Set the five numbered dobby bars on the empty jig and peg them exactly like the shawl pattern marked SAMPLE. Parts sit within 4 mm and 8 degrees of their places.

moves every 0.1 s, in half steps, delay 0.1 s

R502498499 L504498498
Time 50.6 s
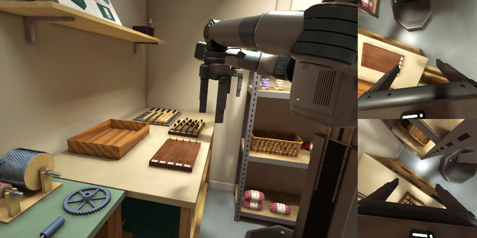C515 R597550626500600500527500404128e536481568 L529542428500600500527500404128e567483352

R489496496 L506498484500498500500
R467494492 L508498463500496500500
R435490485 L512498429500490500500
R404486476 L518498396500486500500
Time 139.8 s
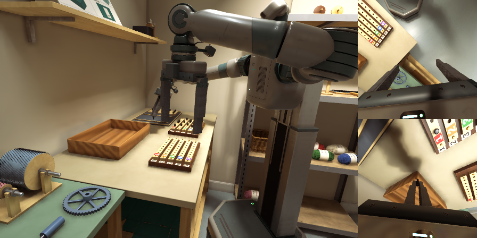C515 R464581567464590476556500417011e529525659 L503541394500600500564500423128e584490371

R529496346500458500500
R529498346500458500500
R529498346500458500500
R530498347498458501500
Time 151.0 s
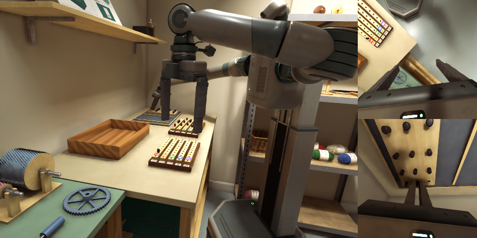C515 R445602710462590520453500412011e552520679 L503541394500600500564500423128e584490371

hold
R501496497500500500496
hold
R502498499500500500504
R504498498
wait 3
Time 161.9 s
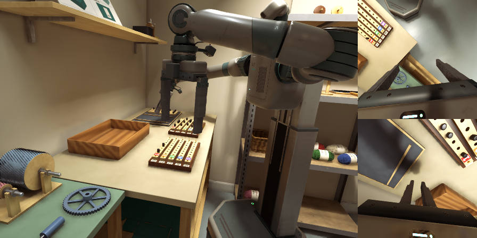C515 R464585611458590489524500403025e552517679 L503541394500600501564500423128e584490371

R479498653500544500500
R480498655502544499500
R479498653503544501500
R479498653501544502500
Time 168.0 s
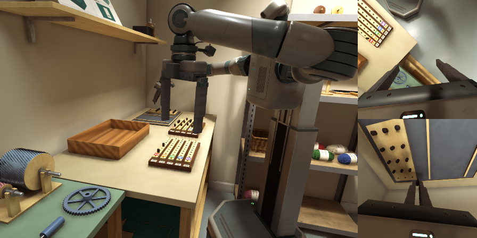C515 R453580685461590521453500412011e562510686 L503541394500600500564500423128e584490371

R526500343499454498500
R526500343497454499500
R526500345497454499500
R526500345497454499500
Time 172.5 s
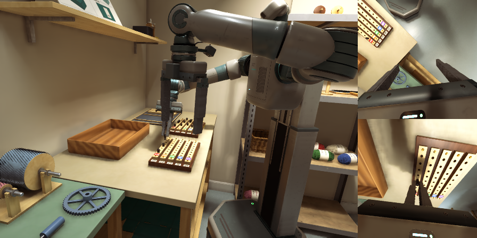C515 R487589503490590458597500478011e508535615 L503541394500600501564500423128e584490371

R504524503
R504524503
R502524504
R501526502
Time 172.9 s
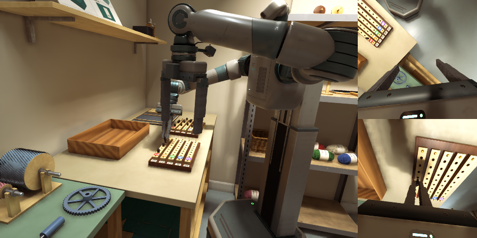C515 R487593503490590458597500478011e509537615 L503541394500600501564500423128e584490371

R501528502
R503526501
R501518502
R501508502
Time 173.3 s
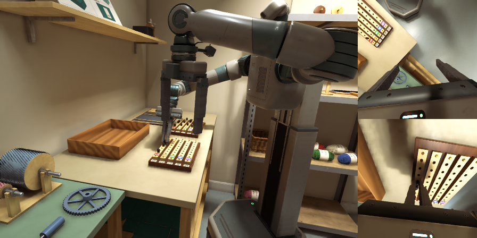C515 R487597503490590458597500478011e510540615 L503541394500600501564500423128e584490371

hold
hold
hold
R501498502500500500514
hold
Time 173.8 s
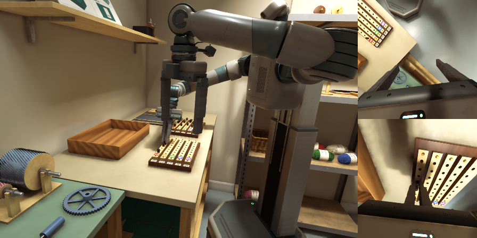C515 R487598503490590458597500478011e510540615 L503541394500600501564500423128e584490371

hold
hold
R503486501
R503466501
R501446511
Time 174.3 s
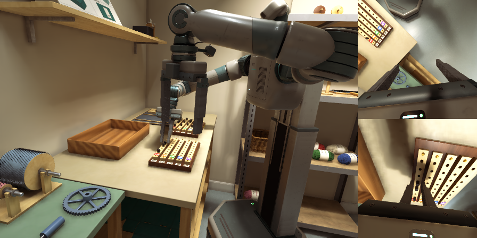C515 R487598503490590458597500478025e510540615 L503541394500600501564500423128e584490371

R499434525500498500500
R496440555502496499500
R490454589505494497500e507456568
R485470619508492498500e518456587
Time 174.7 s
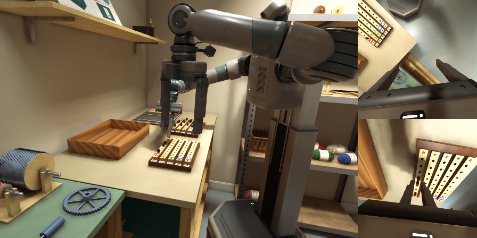C515 R486589506490590458598500478025e509535618 L503541394500600501564500423128e584490371

R483484638510488497500
R483490647513486498500
R484494648514482497500
R484498650517480498500
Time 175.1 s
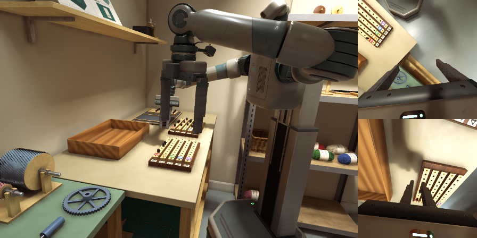C515 R483585526493592462599500484025e513529633 L503541394500600501564500423128e584490371

R483500651519480497500
R483500651520480499500
R483500651520480499500
R483500651518480500500e538466564
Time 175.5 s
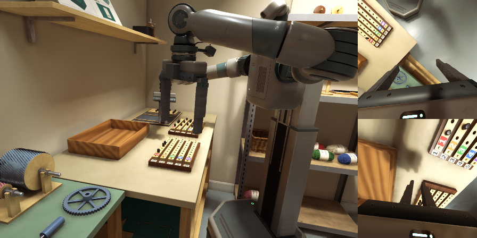C515 R480585550498596471600501495025e519524646 L503541394500600501564500423128e584490371

R481500652518480500500
R481498652519480502500
R480498650517482503500
R480498650518482505500
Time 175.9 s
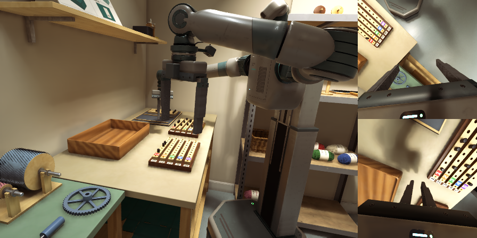C515 R476586574500598480600501506025e525519657 L503541394500600501564500423128e584490371

R480500650518482505500
R480498650518482505500
R480498650518482505500e540476541
R480498650518482505500e538478537
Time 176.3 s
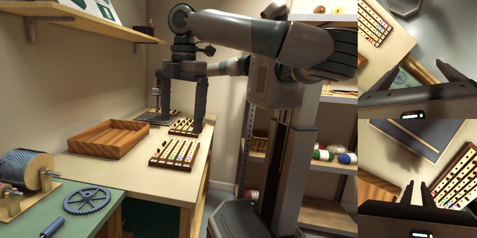C515 R473586597499599489599502516025e533515666 L503541394500600501564500423128e584490371

R478498651518482505500e536480533
R478500651518482505500e536480532
R477498649518482505500
R480498650518482505500
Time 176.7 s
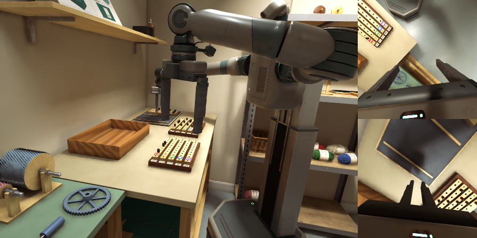C515 R469586621498600498596503526025e540512672 L503541394500600501564500423128e584490371

R480498650518482505500
R480498650516482506500
R480498650516482506500
R479498648516482506500
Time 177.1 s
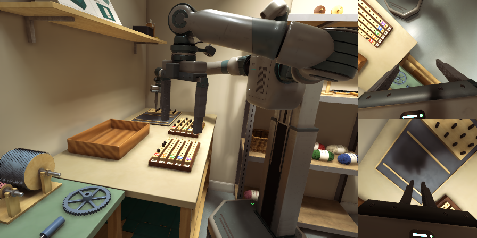C515 R465586645495600507593502536025e545509676 L503541394500600501564500423128e584490371

R479500648518482505500
R478506647516484506500
R478516647515484504500
R478526642513486505500e499504498
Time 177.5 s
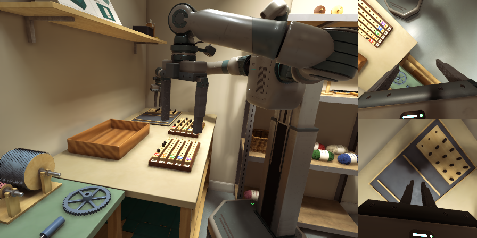C515 R461586668492599514589501545025e549509679 L503541394500600500564500423128e584490371

R481536634512488505500e496508495
R484538617509492505500e491512491
R488532593507494505500e487514491
R492522562
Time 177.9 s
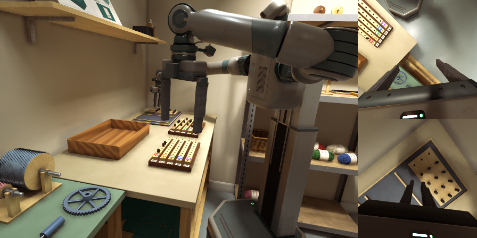C515 R457591690489597519586500552025e549510679 L503541394500600500564500423128e584490371

R496510533504498503500
hold
hold
hold
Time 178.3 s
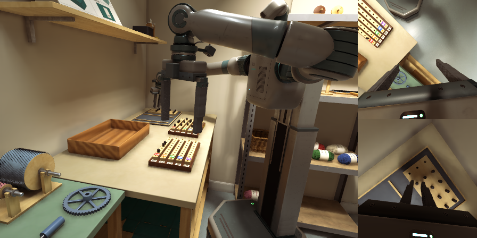C515 R456594698487597521585500553025e548511678 L503541394500600500564500423128e584490371

R502498499
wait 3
R502498495
hold
hold
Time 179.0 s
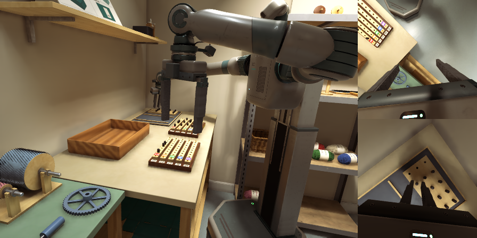C515 R456595698487597521585500553025e548511678 L503541394500600500564500423128e584490371

hold
hold
R504514498
R504530498
R504542498
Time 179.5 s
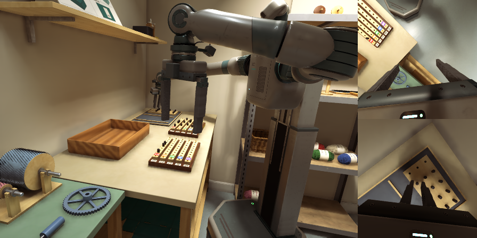C515 R456596698487597521585500553025e548511678 L503541394500600500564500423128e584490371

R502542499
R502530499
hold
hold
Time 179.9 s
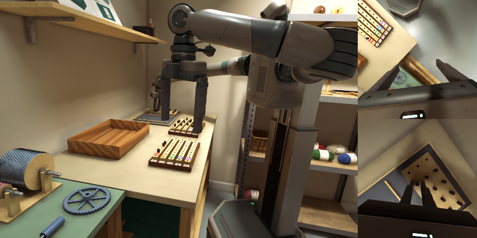C515 R456602698487597521585500553025e547514677 L503541394500600500564500423128e584490371

R503498501500500500482
hold
hold
R502498499
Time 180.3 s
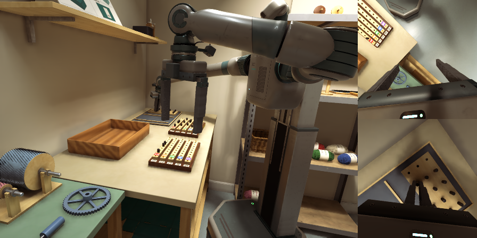C515 R456603698487597521585500553011e547514677 L503541394500600500564500423128e584490371

hold
R502498499500500500496
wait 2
R502476499
R504452498
R504424494
R506412484
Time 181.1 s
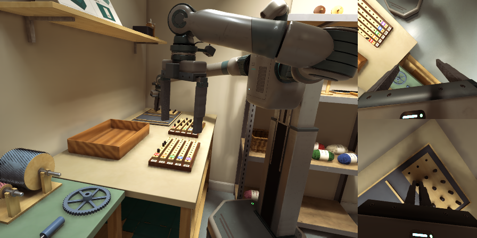C515 R456599698487597521585500553011e547513677 L503541394500600500564500423128e584490371

R508416456500502500500
R512426425500504500500
R519444393500508500500
R522458371500510500500e498484501
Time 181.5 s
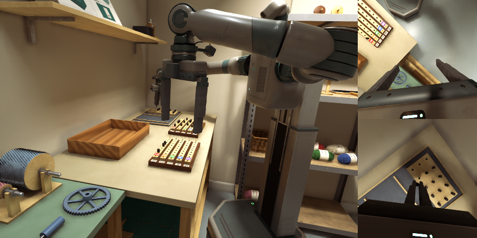C515 R457586690487597521585500552011e550509680 L503541394500600500564500423128e584490371

R524470359500512500500
R526480354499514498500
R527488351499516498500
R526494349499516498500
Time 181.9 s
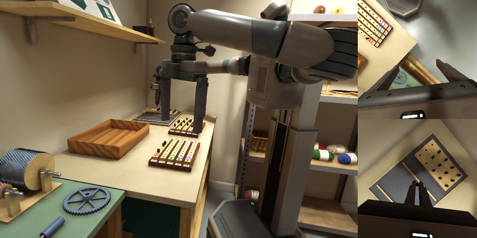C515 R461582669488597523589500546011e550507680 L503541394500600500564500423128e584490371

R526498349499516498500
R526500349497516499500
R526498349497516499500e440512456
R525498350498518501500e435510449
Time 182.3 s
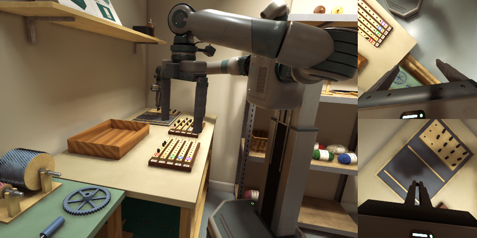C515 R465581645491597523593500538011e544509676 L503541394500600500564500423128e584490371

R525498352500518500500
R527498351500518500500
R527498351499516498500
R525498352499516498500
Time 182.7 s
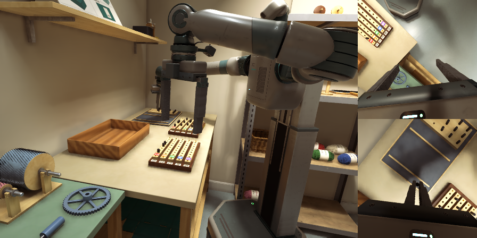C515 R468581621492597524596500529011e534511667 L503541394500600500564500423128e584490371

R525498352499516498500
R525498352500518500500
R527498351500518500500e428516402
R527500351500518500500e427496396
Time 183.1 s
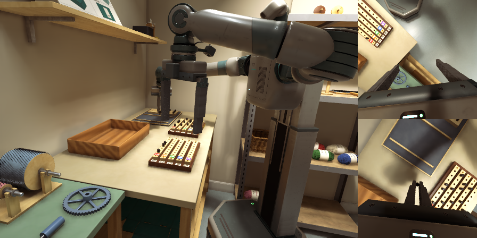C515 R472581597495597525598500520011e523514655 L503541394500600500564500423128e584490371

R527498351500516500500e427486387
R525498352498516501500e429472383
R525498352498516501500e436480378
R525498352498518501500e441472375
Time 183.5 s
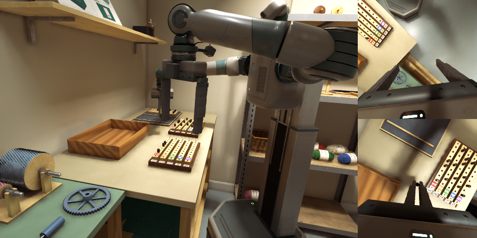C515 R476581573497597525599500510011e511513638 L503541394500600500564500423128e584490371

R525498352500518500500e447474370
R525498352500518500500e455480366
R525498352498518501500
R525498352498518501500
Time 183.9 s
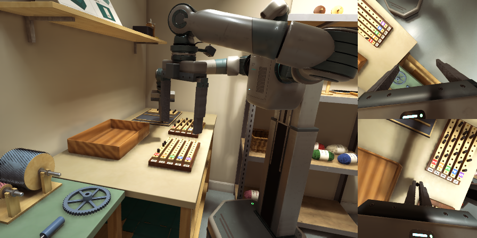C515 R480581549500597525600500501011e502509617 L503541394500600500564500423128e584490371

R526498354498518501500
R526498354498518501500
R526500354498516501500
R525502352498516501500
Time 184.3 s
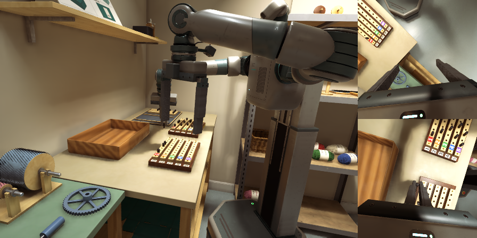C515 R484581525502597525600500490011e499510595 L503541394500600501564500423128e584490371

R526510354500516500500e512512347
R525520356500514500500e521514352
R525530361498512501500e528518353
R523536371498510501500e535522363
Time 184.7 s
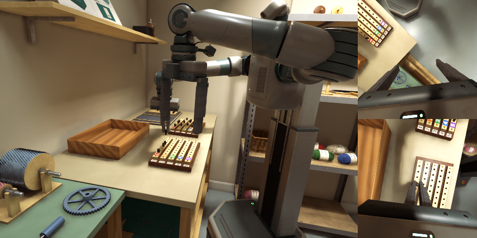C515 R488583502505597525598500482011e500512571 L503541394500600501564500423128e584490371

R519532393
R514526420
R509516451496502502500
hold
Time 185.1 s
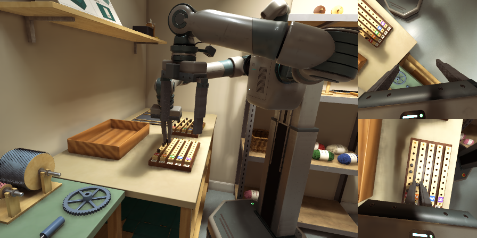C515 R491589485506597525598500478011e506515552 L503541394500600501564500423128e584490371

R502500495498502501500
hold
hold
R503498501
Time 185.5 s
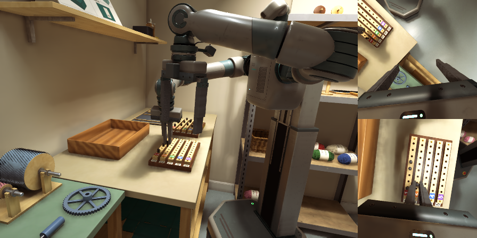C515 R491589483506597524597500477011e507516550 L503541394500600501564500423128e584490371

hold
hold
R503498505
hold
hold
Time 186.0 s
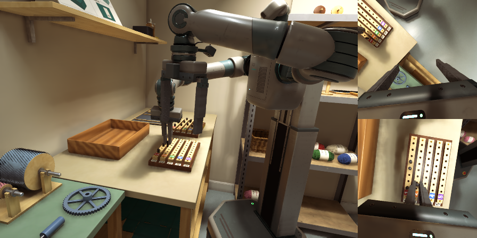C515 R491589483506597524597500477011e507516550 L503541394500600501564500423128e584490371

hold
hold
R502508504
R502516504
R502522504
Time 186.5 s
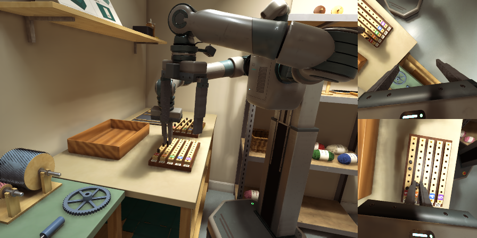C515 R492590483506597524597500477011e507516550 L503541394500600501564500423128e584490371

R502524504
R502526504
R502526504
R501526502
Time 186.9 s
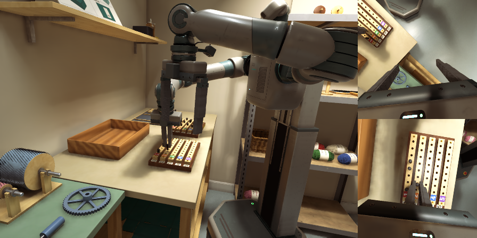C515 R491594483506597524597500477011e507519550 L503541394500600501564500423128e584490371

R503524501
R503518501
hold
hold
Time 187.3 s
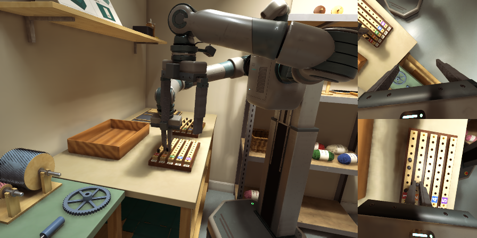C515 R491598483506597524597500477011e508521549 L503541394500600501564500423128e584490371

hold
R502500504500500500514
hold
hold
hold
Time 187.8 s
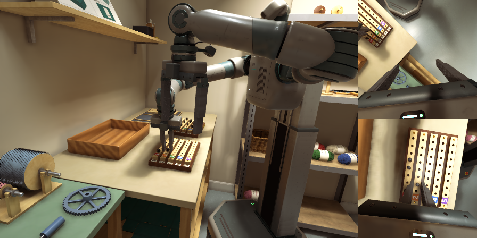C515 R492599483506597524597500477025e508521549 L503541394500600501564500423128e584490371

R501494502
R503474501
R503452505
R499436521500498500500
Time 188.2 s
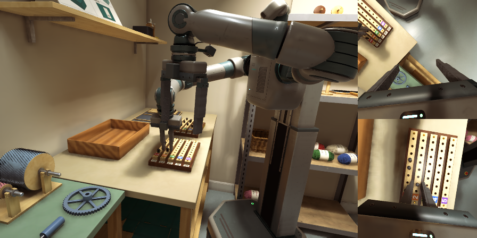C515 R491597483506597524597500477025e508521549 L503541394500600501564500423128e584490371

R497432544e478460542
R490446580500494500500e470466579
R486462613500494500500e466476608
R484478639502490499500e469490629
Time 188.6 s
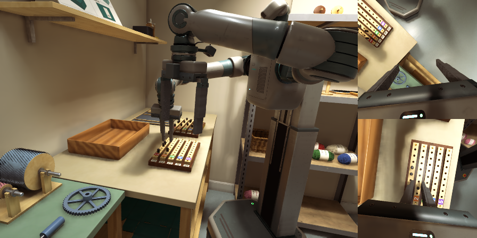C515 R490588491505597524598500479025e504515556 L503541394500600501564501423128e584490371

R482486649502488499500e476492637
R482492654502486499500e483492638
R482494654502486499500
R484496655504484498500
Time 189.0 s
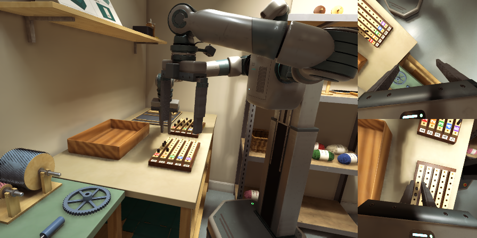C515 R487586514503597525599500486025e500513578 L503541394500600501564500423128e584490371

R483498655504484498500
R483498655504484500500
R480498655504484500500
R482498654504482500500e524486626
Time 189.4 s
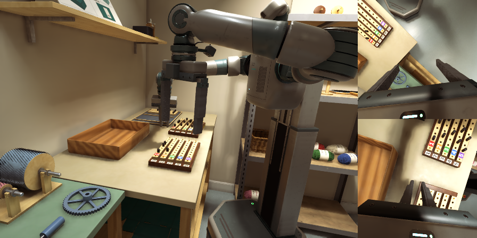C515 R483585538501596526600501495025e500512601 L503541394500600501564500423128e584490371

R482498654504482498500e531484627
R482498654502482499500e537480626
R482498654502484499500
R482498654503484501500
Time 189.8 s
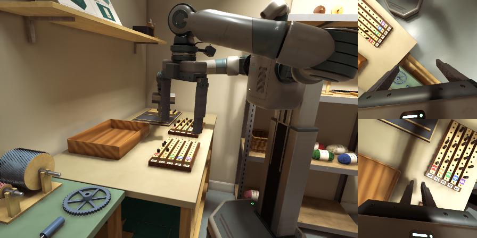C515 R480585562498596528600500505025e504510622 L503541394500600501564500423128e584490371

R482498654503484501500
R482498654503484501500
R482498654503484501500
R480498655503484501500e565482597
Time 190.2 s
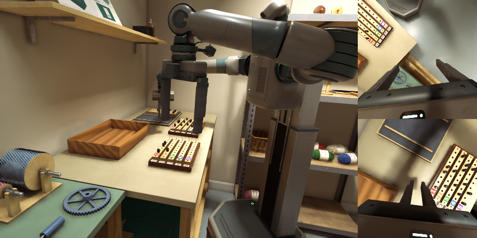C515 R476585586496596528599500513025e513507642 L503541394500600501564500423128e584490371

R480498655503484501500
R480498655503484501500
R482498654503482501500
R482498654503482501500
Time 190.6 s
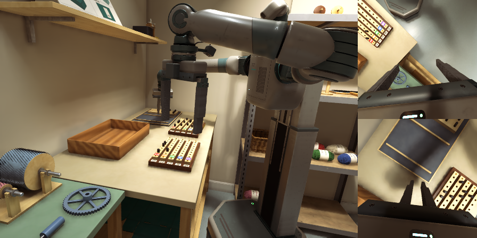C515 R472585611493595529597500522025e524505658 L503541394500600501564500423128e584490371

R482498654503484501500
R482498654503484501500e570488561
R481498652503484501500
R481498652504484503500
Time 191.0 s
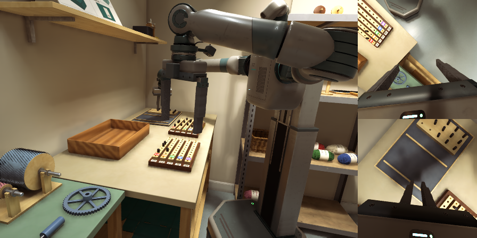C515 R469585635490595529595500531025e536504670 L503541394500600501564500423128e584490371

R481496652504484503500
R481498652504484503500
R481496652503484501500
R481498652503484501500
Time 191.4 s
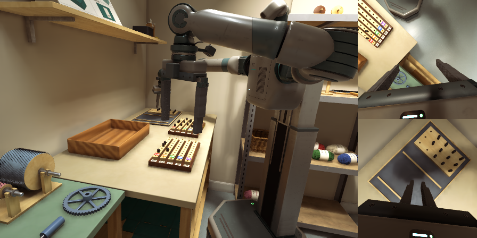C515 R465585659487595529592500540025e546503678 L503541394500600501564500423128e584490371

R481502652503484501500e534496519
R483512651504484503500e522496514
R484520648504486503500e510502506
R483532642504488503500
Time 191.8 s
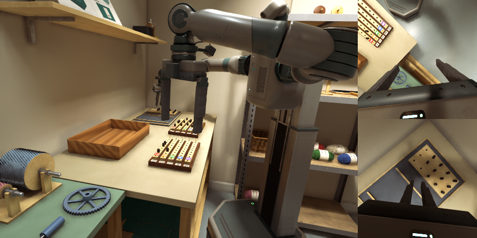C515 R462587683485595529588500548025e553502682 L503541394500600500564500423128e584490371

R485538632504490503500
R487536609
R489528583501494502500
R495516549
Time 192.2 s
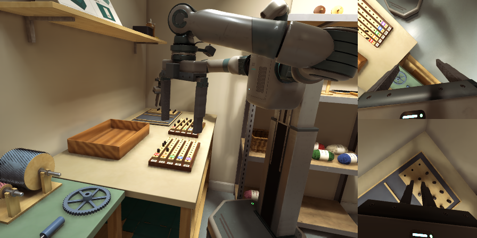C515 R459593704483594529585500552025e553504682 L503541394500600500564500423128e584490371

hold
hold
hold
R502498499
hold
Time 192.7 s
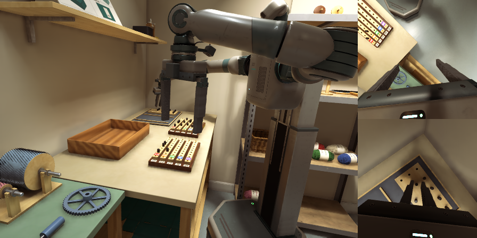C515 R458594708482594529585500553025e552505681 L503541394500600500564500423128e584490371

hold
hold
R501496497
R502496495
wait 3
